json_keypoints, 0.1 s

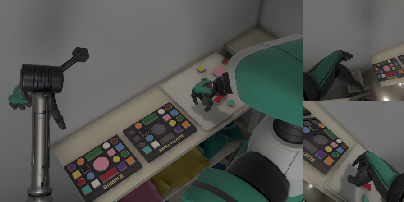R 413 -259 58, 1 0 -100, 100 -8 1, 21, tips 14 22 124, 15 72 125, 6 43 74, -10 40 66, -21 39 59. L 499 261 470, 0 0 -100, -100 0 0, 96, tips 15 12 123, 21 -106 124, 4 -106 125, -13 -107 122, -28 -104 102. Base. Camera -58 442 1096, 47 -44 -77, -74 -67 -7
{"right": {"points": [412.0, -259.8, 178.2, 392.5, -257.5, 58.1, 433.0, -261.0, 58.3], "thumb": [14.4, 21.9, 124.0], "index": [15.1, 71.6, 125.4], "middle": [6.2, 43.5, 74.3], "ring": [-9.6, 39.9, 66.0], "little": [-21.5, 39.3, 59.4]}, "left": {"points": [498.3, 261.4, 589.5, 440.6, 261.5, 469.4, 556.6, 261.4, 469.7], "thumb": [15.1, 12.0, 123.1], "index": [21.1, -105.7, 124.2], "middle": [4.0, -106.2, 125.3], "ring": [-12.5, -106.9, 121.6], "little": [-28.1, -104.4, 102.2]}, "base": [0.0, 0.0, 0.000]}

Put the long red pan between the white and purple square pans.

{"right": {"points": [404.0, -309.7, 177.4, 383.8, -308.0, 57.4, 424.2, -310.7, 57.4], "thumb": [14.6, 22.5, 124.0], "index": [15.0, 71.6, 125.3], "middle": [6.2, 43.6, 74.6], "ring": [-9.6, 39.8, 66.0], "little": [-21.6, 39.4, 59.5]}, "left": {"points": [498.4, 261.4, 589.3, 440.6, 261.6, 469.2, 556.6, 261.6, 469.4]}, "base": [0.1, 0.0, 0.000]}
